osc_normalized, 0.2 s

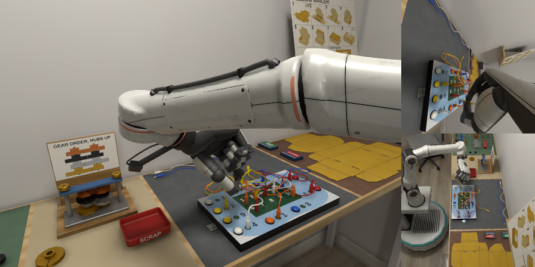R 490 -8 120, -47 -49 -74, 68 -73 5, 0, tips 25 52 155, 27 76 156, 9 64 89, -14 60 79, -31 60 72. Base. Camera 90 313 419, 84 -44 -31, -48 -88 -3

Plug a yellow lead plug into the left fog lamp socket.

[0.042, 0.001, -0.148, -0.088, 0.099, -0.128, 1.00, 0.000, 0.000, 0.000, 0.000, 0.000, 0.000, 0.000, 0.000, 0.000, 0.000, 0.000, 0.000, 0.000, 0.000, 0.000, 0.000, 0.000, 0.000]
